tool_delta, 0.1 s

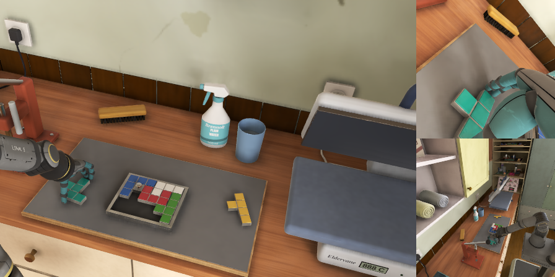R -276 767 727, 0 100 0, 38 0 93, 81, tips 12 -10 103, 18 89 104, 4 89 105. Base. Camera 1656, 5 62 78, 100 -8 0

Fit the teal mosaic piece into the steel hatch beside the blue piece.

R500500500500500500492t500510501i500495501m500495500 B500500500
